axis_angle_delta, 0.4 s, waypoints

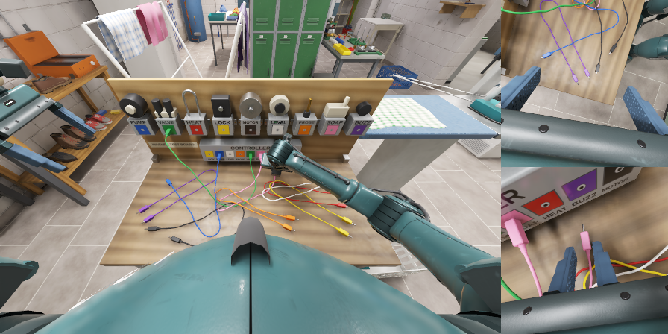R 549 -105 62, 48 -10 -87, -20 -98 0, 23. L 389 399 322, 4 -43 -90, -100 -8 -1, 110. Base. Head 0 49. Camera 108 0 575, 66 0 -75, 0 -100 0

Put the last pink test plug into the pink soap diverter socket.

right position: 0.2 0.0 -0.5; rotation: 0.55 -0.81 -0.21 0.2
left position: -0.9 0.5 0.3; rotation: -0.01 0.08 -1.00 4.4
base: 0.1 0.0 0.0
